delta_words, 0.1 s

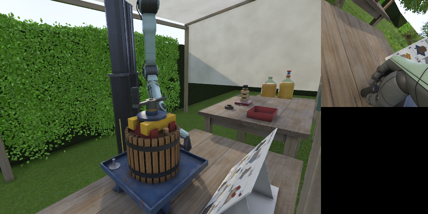R 96 468 774, -5 98 -20, 97 0 -23, 21, tips 20 35 149, 31 75 150, 8 75 150, -13 48 80. Base. Camera 519, -1 26 97, 100 3 0

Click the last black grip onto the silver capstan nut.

R right 0 close 9t501510497i500497499m500495498r500500499 B500500500
